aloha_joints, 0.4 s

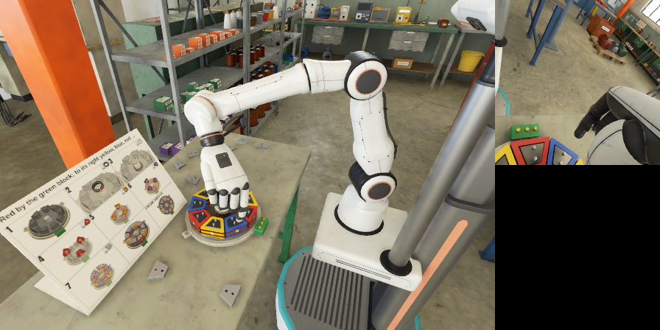R joints -25 13 94 -2 109 -156, 421 291 108, 1 1 -100, -77 64 0, 34, tips 22 29 177, 21 104 178, 9 64 91, -14 60 80, -32 59 73. Torso joints 353. Base. Camera 166 790 660, 32 -75 -58, -92 -39 0
[-0.430, 0.233, 1.648, -0.031, 1.903, -2.730, 0.25, 0.022, 0.029, 0.177, 0.021, 0.104, 0.178, 0.009, 0.064, 0.091, -0.014, 0.060, 0.080, -0.032, 0.059, 0.073, 0.353, 0.000, 0.000, 0.000]

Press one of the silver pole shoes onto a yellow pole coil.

[-0.431, 0.227, 1.622, -0.052, 1.945, -2.731, 0.31, 0.022, 0.022, 0.177, 0.021, 0.110, 0.178, 0.009, 0.062, 0.104, -0.014, 0.057, 0.092, -0.030, 0.056, 0.082, 0.352, 0.000, 0.000, 0.000]
